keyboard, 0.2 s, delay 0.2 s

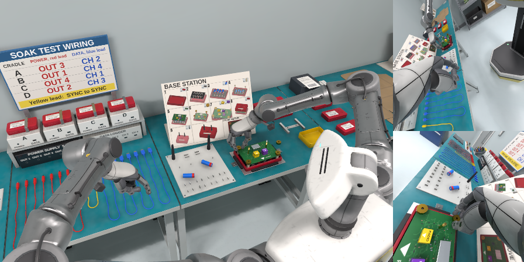R 174 943 1006, 0 100 1, -100 0 -10, 14, tips 16 34 134, 26 63 136, 7 65 135, -11 47 60. L -225 767 597, -12 99 -8, -80 -14 -59, 0, tips 27 -85 102, 31 -119 131, 6 -44 70, -11 -41 63. Base. Camera 998, -1 65 76, 100 1 0

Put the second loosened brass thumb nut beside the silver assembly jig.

R> q23 x14
